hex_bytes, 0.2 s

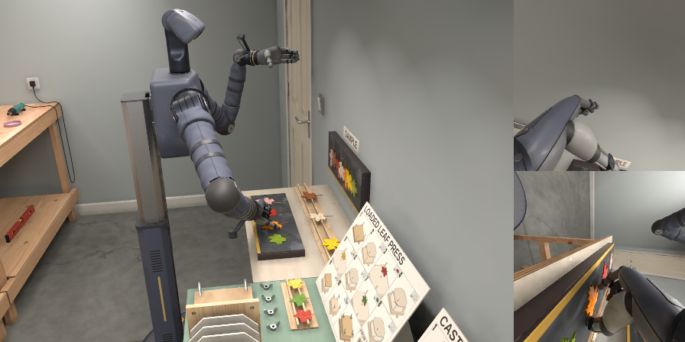R 16 815 1519, 70 65 31, -40 -1 92, 35, tips 14 12 125, 15 82 126, 6 44 71, -10 41 63, -22 40 57. L 93 279 1894, 44 21 -88, -88 32 -36, 96, tips 15 12 123, 21 -106 124, 4 -106 125, -13 -107 122, -28 -104 102. Camera 857, -2 37 93, 100 5 0

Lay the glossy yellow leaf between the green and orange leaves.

80080080080080080096B8008008008008008008008008298007FF8157FD80080E800800800800800800000800800800800800800800800800800800800800800800
